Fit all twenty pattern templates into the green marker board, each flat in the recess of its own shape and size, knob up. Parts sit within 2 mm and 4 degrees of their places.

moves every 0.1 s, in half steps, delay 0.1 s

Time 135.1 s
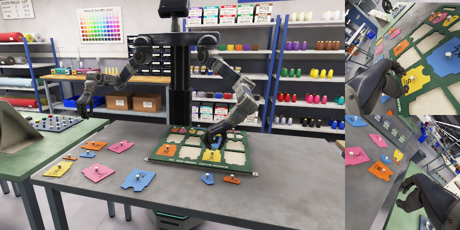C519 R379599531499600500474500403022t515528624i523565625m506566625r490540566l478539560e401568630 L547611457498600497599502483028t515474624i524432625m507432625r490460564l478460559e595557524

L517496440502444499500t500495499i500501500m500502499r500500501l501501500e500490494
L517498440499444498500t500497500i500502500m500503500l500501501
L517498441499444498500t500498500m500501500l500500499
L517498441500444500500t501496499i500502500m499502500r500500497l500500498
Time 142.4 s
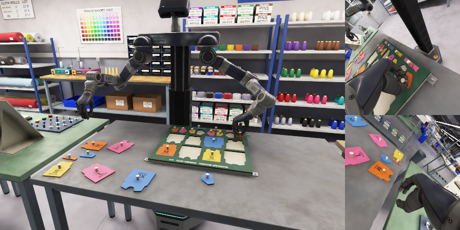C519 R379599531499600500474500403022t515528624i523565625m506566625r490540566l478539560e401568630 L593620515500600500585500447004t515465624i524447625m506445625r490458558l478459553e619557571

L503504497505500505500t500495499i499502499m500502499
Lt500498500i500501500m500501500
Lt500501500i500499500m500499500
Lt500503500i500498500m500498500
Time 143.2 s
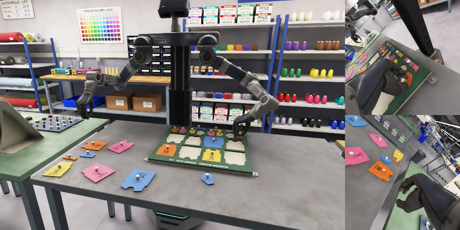C519 R379599531499600500474500403022t515528624i523565625m506566625r490540566l478539560e401568630 L594621514496600505584506447010t515467624i524443625m506441625r490458558l478459553e618557568

Lt500509501r500501504l501502503
Lt499508501r500500503l501502503
Lt499507501r500500502l501501504
Lr500500502
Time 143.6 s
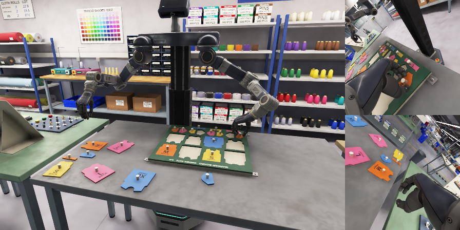C519 R379599531499600500474500403022t515528624i523565625m506566625r490540566l478539560e401568630 L593621514496600505584506447023t515473624i524435625m506435625r490459562l479461556e618557568

Lr500500502
Ll500500501
Lr500501501
R501498498 L502500501t499508500i500496500m500496500r500501501
R502502483500506500500 L502484501t499509500e510482497
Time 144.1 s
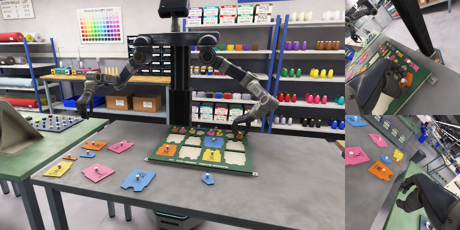C519 R379599531499600500474500403022t515528624i523565625m506566625r490540566l478539560e401568630 L593621514496600505584505447025t515475624i524435625m506435625r490459565l479461559e618557568

R501508465500512500500 L502464499r500501501e518464499
R499512444500518500500 L498450494500492500500t501497500e517468502
R499516426500522500500 L494448485500482500500t501493500e510482506
R500520409500528500500 L489462474498466501500e502496508
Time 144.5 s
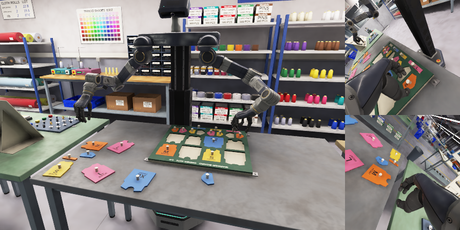C519 R379602518500600500462500408022t515528624i523565625m506566625r490540566l478539560e397569618 L593611512497600504588505452033t515479624i524431625m506431625r490460566l479461559e622551568

R499524397498532501500 L486478462498452501500t500496500i500504500m500504500e497506511
R500524392499534502500 L486486456499448498500t500495500e496510509
R501524390501534502500 L484488457499448498500t500498500i499501500m501500500e496512509
R501524390498534501500 L484486457498446499500t500493499i499503499m500502499r500499498l500500498e495512514
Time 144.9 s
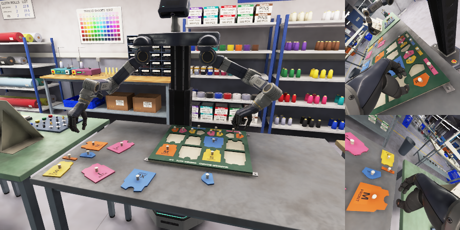C519 R379607498500600501443501418022t515528624i523565625m506566625r490540566l478539560e394568600 L590608504497600503599504484025t515474624i524435625m506434625r490460566l479461559e621552569

R500522392498534501500 L485486459498446499500t500499500i500501500m500501500r500499500l501500500e495510514
R499520403499532502500 L485486459499448498500t500496499i500503499m500503499r500500499l500500499
R500518415499528502500 L485486459499448498500t500501501i500499501m500500501r500500501l500500501
R500516432498522501500 L484486457499446498500i500499500
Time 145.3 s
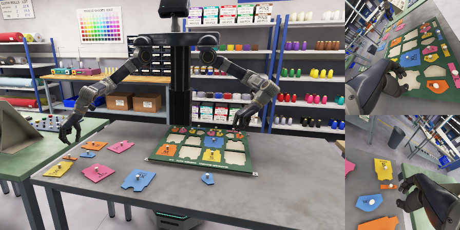C519 R379612474500600501424501435022t515528624i523565625m506566625r490540566l478539560e397563574 L587605494497600501597502525019t515470624i524436625m506435624r490460565l479461559e620554572

R499514449498516501500 L484486457499446496500r500500501
R497516474499510502500 L483486459499446496500e502496499
R498518494 L483486459499448498500
R499516502 L486486464499454498500
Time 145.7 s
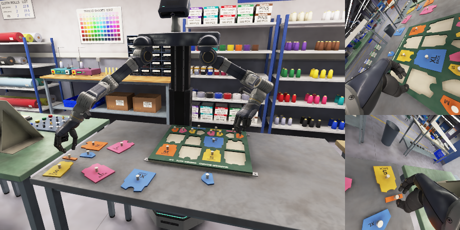C519 R379616465500600501418500443022t515528624i523565625m506566625r490540566l478539560e404559559 L583602483499600501578500562022t515472625i524435625m506434626r490460566l478461559e620555573

R499508502 L488488470499462498500
L490492480500472500500
L492496488498482501500
L497498495498490501500
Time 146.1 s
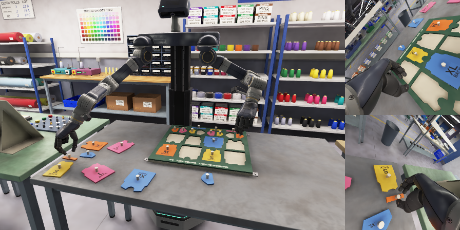C519 R379618465500600500418500443022t515528624i523565625m506566625r490540566l478539560e405559559 L581600477500600501560500580022t515472625i524435625m506434626r490460566l478461559e620555570

L498498501
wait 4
R499498502
R497498503
hold
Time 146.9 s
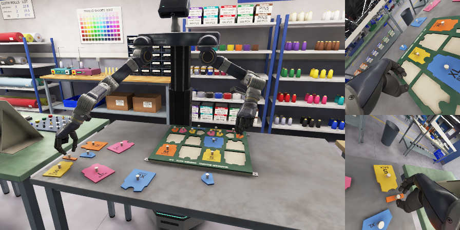C519 R378618465500600500418500443022t515528624i523565625m506566625r490540566l478539560e405559559 L581600476499600500557500582022t515472625i524435625m506434626r490460566l478461559e620555570

L501498502
hold
hold
R499516504
R499530504498500499500
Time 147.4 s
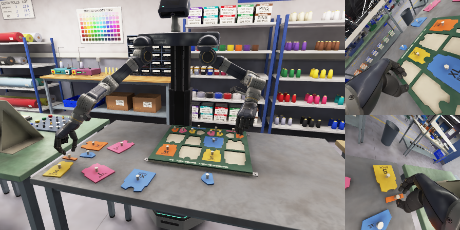C519 R378618465500600500418500443022t515528624i523565625m506566625r490540566l478539560e404559559 L581600476500600500557500582022t515472625i524435625m506434626r490460566l478461559e620555570

R499530504
R499522502t500503500i500497500m500497500
Rt500504500i500496500m500496500
R501502502t500504500i500496500m500496500
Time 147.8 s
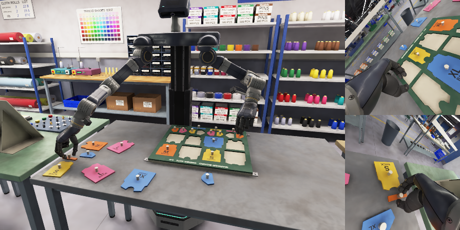C519 R378624465500600500418500443021t515529624i523565625m506565625r490540566l478539560e406561559 L581600476500600500557500582022t515472625i524435625m506434626r490460566l478461559e620555570

Rt500504500i500496500m500496500
Rt500503500i500496500m500496500
Rt500503500i500495500m500496500
R501498502t500504500i500495500m500496500
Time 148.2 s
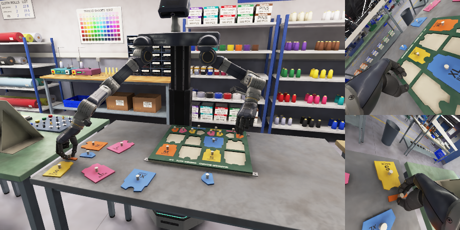C519 R378624465500600499418500443011t515533624i523560625m506560625r490540566l478539560e406561559 L581600476500600500557500582022t515472625i524435625m506434626r490460566l478461559e620555570

Rt500504500i500495500m500496500
Rt500499500i500499500m500496500
Ri500501500m500498500
Rt500506498i499497499m500499499r500500499l500500499
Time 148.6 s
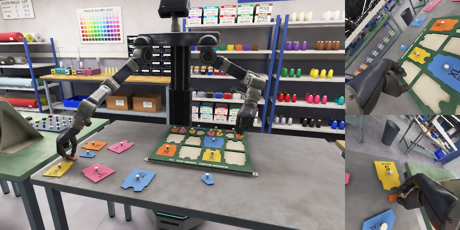C519 R378624465500600499418500443006t515535625i524556626m506556625r490540566l478539560e406561559 L581600476500600500557500582022t515472625i524435625m506434626r490460566l478461559e620555570

Rt501509498i499496499r500500497l501500497
R501496504t500507499i500497499
R501478504t500505499i500497499r500500497l501500497e490490501
R503458505500496500500r500500497l500501498e483486507
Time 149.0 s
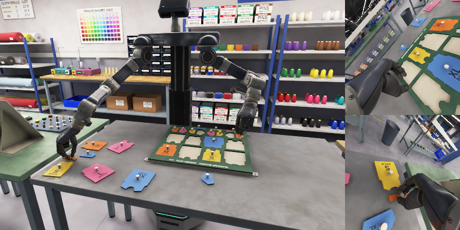C519 R378624465500600499418500443005t515536624i524556626m506556625r490540564l479539558e406561559 L581600476500600500557500582022t515472625i524435625m506434626r490460566l478461559e620555570

R516442514500488500500m500498499e477494523
R536438526500478500500e473504538
R557458541502462499500t501504499i499496499r500501498l500501499e475520554
R571484549502450499500t501505498e480528565
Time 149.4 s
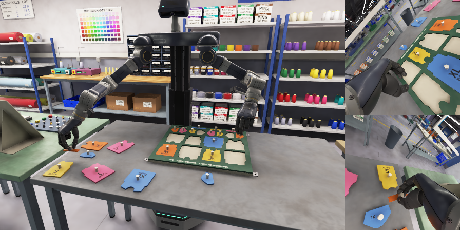C519 R384611469500600499426499433004t515537624i524556626m506556625r490540561l479540555e399562569 L581600476499600500557500582022t515472625i524435625m506434626r490460566l478461559e620555570

R579496553502446499500t502506498i499495498m500497499l500500498
R583500554502444499500r499501498
R583500552502444499500l500500499
R583500552502444499500e492512548
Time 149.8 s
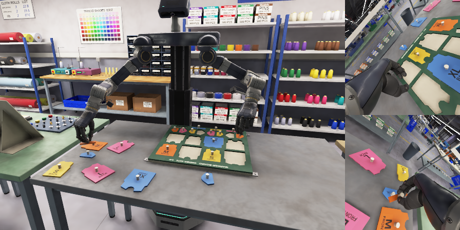C519 R399610479499600500455500411004t515537624i524555625m506555625r490541559l478540554e398567580 L581600476499600500557500582022t515472625i524435625m506434626r490460566l478461559e620555570

R583502552502444499500
R581502555502444499500
R583500554502444499500
R583500552502446499500
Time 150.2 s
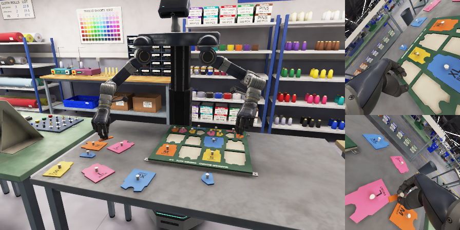C519 R417610490498600501496501400004t515537624i524555625m506555625r490542558l478541553e397570591 L581600476499600500557500582022t515472625i524435625m506434626r490460566l478461559e620555570

R583500552502446499500e490492517
R583500552502444499500
R581500553502444499500
R581500553502444499500
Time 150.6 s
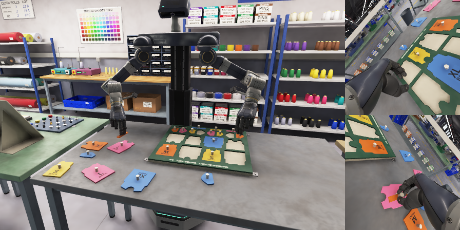C519 R436610501497600501537502407004t515537624i524555625m506555625r490542558l478541553e395569595 L581600476499600500557500582022t515472625i524435625m506434626r490460566l478461559e620555570

R581500555502446499500
R581500555502446499500
R581500553500446500500e495486472
R581500553500446500500e497486466
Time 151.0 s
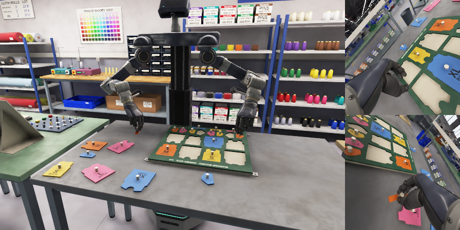C519 R454610513497600501572503430004t515537624i524555625m506555625r490542558l478541553e394568594 L581600476500600500557500582022t515472625i524435625m506434626r490460566l478461559e620555570

R581500553501446502500
R581500553501446502500
R581500553500446500500
R581500553500446500500
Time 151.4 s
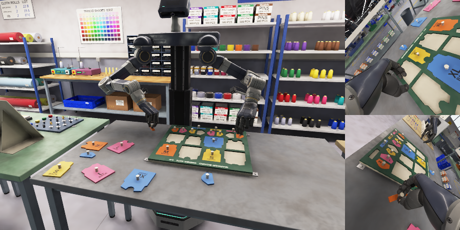C519 R472610524495600499594504466004t515537624i524555625m506555625r490542558l478541553e395565585 L581600476500600500557500582022t515472625i524435625m506434626r490460566l478461559e620555570

R579498553500446500500
R579498553500446500500
R581500553500446500500
R578500551500448500500
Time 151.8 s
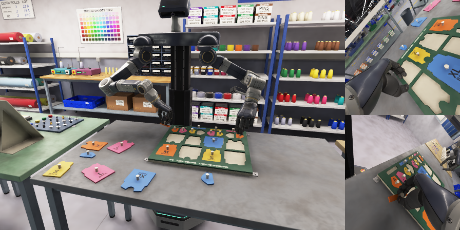C519 R490610536495600497600505508004t515537624i524555625m506555625r490542558l478541553e401565571 L581600476500600500557500582022t515472625i524435625m506434626r490460566l478461559e620555570

R571498547500452500500e553492430
R561500543500458500500
R549504534500466500500
R539510529500474500500
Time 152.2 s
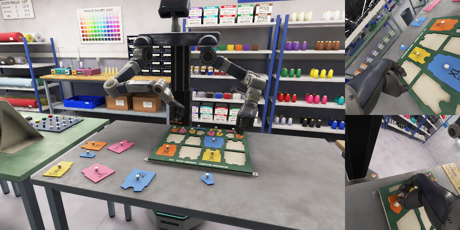C519 R508611547496600495588506547004t515537624i524555625m506555625r490542558l478541553e416564553 L581600476499600500557500582022t515472625i524435625m506434626r490460566l478461559e620555570

R524514520499482498500
R511516511499490498500
R503512505
R501506502
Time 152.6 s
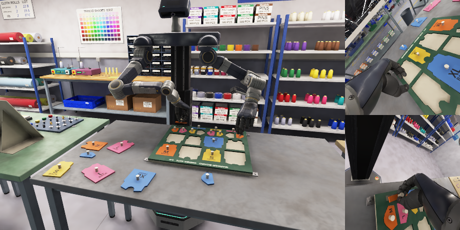C519 R513614550497600494582506557004t515537624i524555625m506555625r490542558l478541553e420565551 L581600476499600500557500582022t515472625i524435625m506434626r490460566l478461559e620555570

hold
Rt503507498
hold
hold
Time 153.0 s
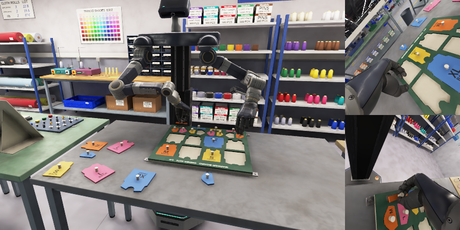C519 R513614550497600494582506557004t515537624i524555625m506555625r490542558l478541553e420565551 L581600476499600500557500582022t515472625i524435625m506434626r490460566l478461559e620555570

R497512503499508496500
R497522503498514494500
R499520502499510496500
R499516502
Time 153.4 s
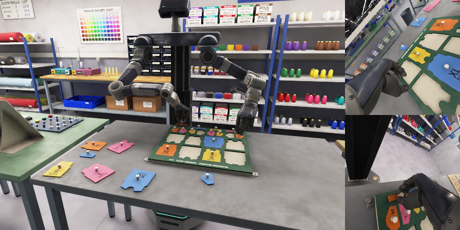C519 R513617550499600494585504553003t516537624i525555625m506555625r490542558l478541553e419567554 L581600476499600500557500582022t515472625i524435625m506434626r490460566l478461559e620555570

R501510502
R501504502
R503502505
R506502507
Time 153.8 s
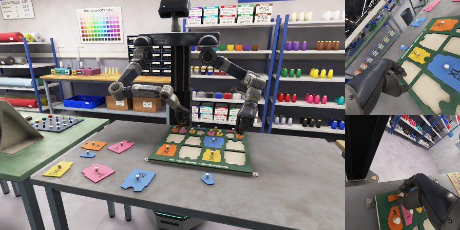C519 R513620550499600494586504551003t516537624i525555625m506555625r490542558l478541553e419569556 L581600476499600500557500582022t515472625i524435625m506434626r490460566l478461559e620555570

R503502503505500497500
R498504501510500491500
R494506500510500491500e492504510
R494504500507500494500t501505499
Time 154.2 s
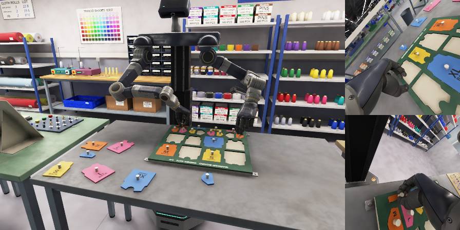C519 R514620550502600498586499551004t515536624i524555625m506555625r490542558l478541553e419570557 L581600476499600500557500582022t515472625i524435625m506434626r490460566l478461559e620555570

R496502501503500497500t500502500i499499500m500499500
Rt500499500i500501500m500501500
R498500501t500498500i500502500m500502500
Rt500496500i500503500m500504500
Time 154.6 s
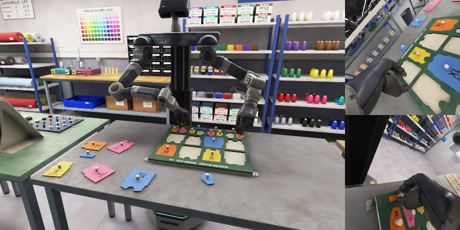C519 R514621550505600501586495551005t515536624i524556626m506555625r490542558l478541553e418570558 L581600476499600500557500582022t515472625i524435625m506434626r490460566l478461559e620555570

Rt500495500i500504500m500505500
Rt500491500i500509499m500508500r500500502l500500502
Rt500490500i500507500l500500503
Rt500491500r501497504
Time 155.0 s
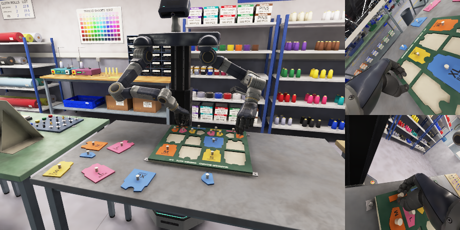C519 R514621550505600501586495551014t515532624i524561625m506561625r490542559l478541554e418570558 L581600476499600500557500582022t515472625i524435625m506434626r490460566l478461559e620555570

Rt500493500i499501500r500498504
Rt500496501l500500502
Rr500500502
Rt500499501r500500502
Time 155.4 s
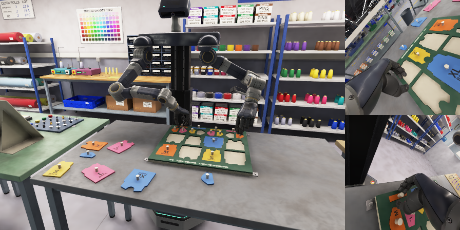C519 R514621550505600501586495551026t515524624i524565625m506565625r490540564l478541558e418570558 L581600476499600500557500582022t515472625i524435625m506434626r490460566l478461559e620555570

Rl501500501
Rt500500501
R499498502t500496500i500504500m500504500r500501501l501499501
R497480503
R491460498t500497499
R471452483500502500500t500502500l500499501
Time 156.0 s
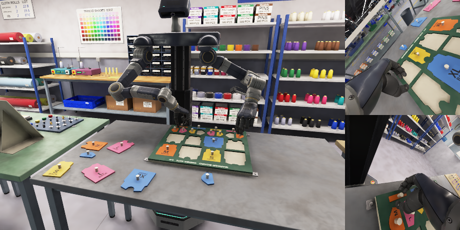C519 R513619550505600501586495551031t515522625i524568625m506568625r490540566l479540559e418569557 L581600476499600500557500582022t515472625i524435625m506434626r490460566l478461559e620555570

R445456465t500503500
R419472447501502502500t500503500
R402490435501504502500t500504500i500497500m500496500e452474521
R394498429501504502500t500504500i500496500e454474523
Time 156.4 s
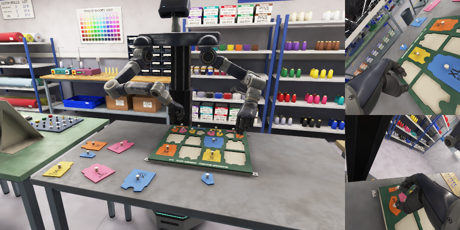C519 R502610542504600501586496550030t515524624i524569625m506569625r490540566l479539560e410565559 L581600476499600500557500582022t515472625i524435625m506434626r490460566l478461559e620555570

R394500429499504502500t500502500i500500501m501500500e463476518
R394500431499504502500t500506499i500498500m500498500r500500498l500501498e470478512
R394500431499504502500t500501500i500499500m500499500r500499500l501500500e478476504
R396498429499504504500t500505499i500497499m500496499r500500498l501500499
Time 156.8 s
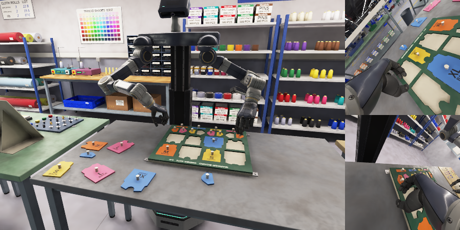C519 R478610526504600501588497547024t515528624i524567626m507567625r490540566l478539559e401560564 L581600476499600500557500582022t515472625i524435625m506434626r490460566l478461559e620555570

R394498429t500501500m500499500r500500501l500500501
R394500431499502502500t500499500i500499500m500501500
R397500433499504502500i500501501l500500501e499468473
R407500438499504504500
